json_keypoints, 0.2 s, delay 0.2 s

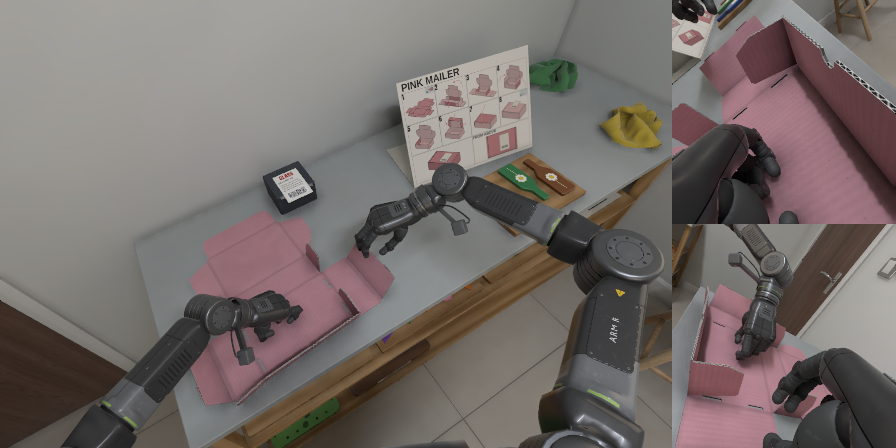R 543 -275 872, 5 36 -93, 31 88 36, 27, tips 15 27 124, 23 69 125, 6 69 125, -10 40 65, -21 39 59. L 551 -15 747, 1 1 -100, -8 100 0, 20, tips 16 -22 105, 17 -71 105, 6 -43 73, -10 -41 65, -21 -39 59. Base. Camera 164 -11 1561, 56 -26 -78, -51 -86 -8
{"right": {"points": [536.5, -318.4, 983.7, 535.6, -295.4, 863.6, 550.1, -254.2, 880.5], "thumb": [15.0, 27.4, 123.5], "index": [23.4, 69.2, 124.9], "middle": [6.4, 69.3, 124.6], "ring": [-9.6, 39.9, 65.4], "little": [-21.3, 38.9, 58.9]}, "left": {"points": [549.8, -15.9, 866.6, 549.5, 4.8, 746.7, 552.5, -35.3, 746.5], "thumb": [16.4, -21.8, 104.9], "index": [17.1, -70.7, 105.3], "middle": [6.5, -43.4, 72.6], "ring": [-9.7, -40.6, 65.0], "little": [-21.5, -39.5, 59.0]}, "base": [0.0, 0.0, 0.000]}

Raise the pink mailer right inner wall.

{"right": {"points": [561.1, -349.6, 952.0, 559.7, -319.4, 833.3, 560.7, -274.3, 855.3], "thumb": [15.0, 24.1, 124.7], "index": [23.4, 69.2, 125.9], "middle": [6.4, 68.9, 124.9], "ring": [-10.6, 39.9, 65.8], "little": [-21.3, 38.9, 59.9]}, "left": {"points": [550.0, -13.9, 853.6, 548.7, 7.9, 733.6, 551.8, -35.3, 733.5], "thumb": [15.8, -20.1, 106.2], "index": [16.7, -73.5, 106.8], "middle": [6.5, -43.4, 72.1], "little": [-21.3, -39.5, 59.1]}, "base": [0.1, 0.0, 0.000]}
